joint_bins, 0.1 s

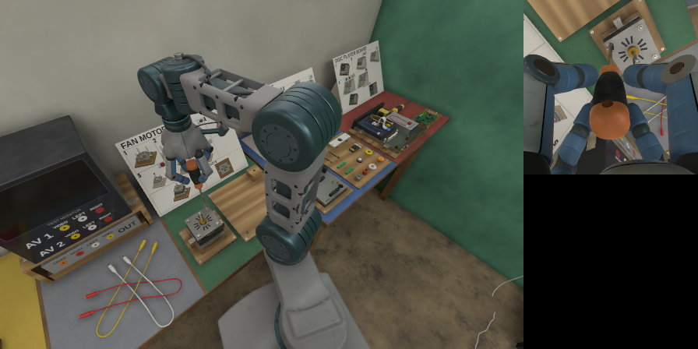R joints 5 -38 -5 105 0 79 -88, 479 151 1090, 0 0 -100, -52 86 0, 42, tips 0 -30 157, 30 0 157, 0 30 158, -30 0 157. Torso joints 592. Base. Camera 13 135 1562, 62 -24 -75, -37 -93 0

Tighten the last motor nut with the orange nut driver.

133 121 130 126 128 128 89 54 128 128 128 128 128 128 128 128 128 128 128 128 128 128 128 128
